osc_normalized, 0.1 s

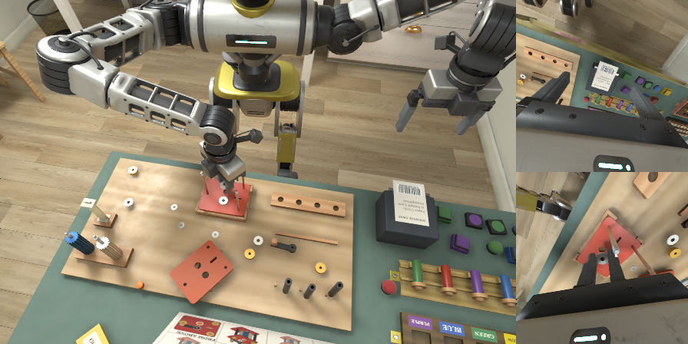R 375 -47 85, 1 -1 -100, 72 69 0, 21. L 329 379 271, 0 0 -100, 0 100 0, 110. Base. Camera 758 60 742, -53 -4 -84, -7 100 0

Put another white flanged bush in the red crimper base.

[0.000, 0.003, -0.017, 0.000, 0.000, 0.000, 0.82, 0.000, 0.000, 0.000, 0.000, 0.000, 0.000, -1.00, 0.000, 0.000, 0.000]
